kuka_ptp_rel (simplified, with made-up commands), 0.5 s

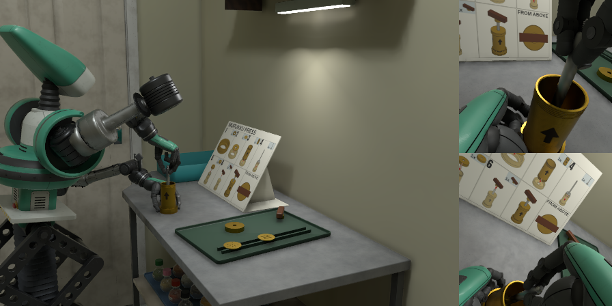R joints 136 38 -116 133 -104 83 -66, 412 -95 1002, 0 0 -100, 93 -36 0, 2, tips 15 37 124, 23 53 125, 6 55 125, -10 43 56, -22 42 51. L joints 26 27 -47 119 34 -52 61, 414 -90 864, -15 -71 -68, -98 21 0, 39, tips 14 -9 124, 15 -82 125, 6 -45 63, -10 -43 56, -22 -42 51. Torso joints 237. Base. Camera -367 -1594 1424, 56 80 -21, 82 -57 0

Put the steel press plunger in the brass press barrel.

R: PTP_REL {A1 -0.80, A2 -0.32, A3 -0.72, A4 0.07, A5 -1.21, A6 -0.42, A7 0.77}
R: GRIP(0.0)
L: PTP_REL {A1 0.03, A2 -0.02, A3 0.00, A4 -0.06, A5 0.04, A6 0.01, A7 -0.03}
L: GRIP(24.1)
